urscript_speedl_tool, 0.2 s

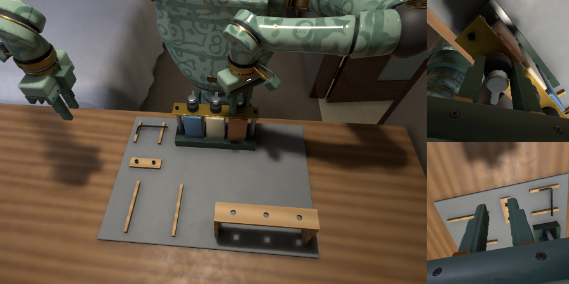R -331 458 417, -1 100 -1, 8 1 100, 25. L 61 533 493, 0 100 0, -85 0 -52, 31. Base. Camera 695, -1 82 58, 100 1 0

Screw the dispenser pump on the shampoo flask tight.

speedl(in_tool([0.000, 0.000, 0.000, 0.00, 0.00, 0.00]), a=5) # right
rq_move(198) # right
speedl(in_tool([0.001, 0.000, 0.002, 0.04, -0.01, 2.02]), a=5) # left
rq_move(255) # left
set_base([0.000, 0.000, 0.00])
